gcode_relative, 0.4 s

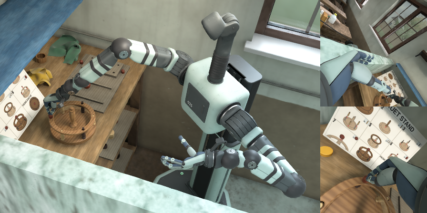R 625 -430 122, 18 10 -98, 56 -83 1, 0, tips 12 33 105, 14 43 105, 5 37 62, -8 34 55. L 419 218 446, 34 -93 11, -92 -31 25, 81, tips 13 10 103, 18 -89 104, 3 -89 105, -11 -90 102. Base. Camera 1026 869 1553, -44 -54 -72, -83 55 9

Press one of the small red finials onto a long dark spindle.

T1 G91 G1 X0.2 Y1.0 Z-7.1 A0.0 B0.0 C0.0 S0.3
T1 M100 (middle) 0.0 0.0 -1.0
T1 M100 (ring) 0.0 1.0 -1.4
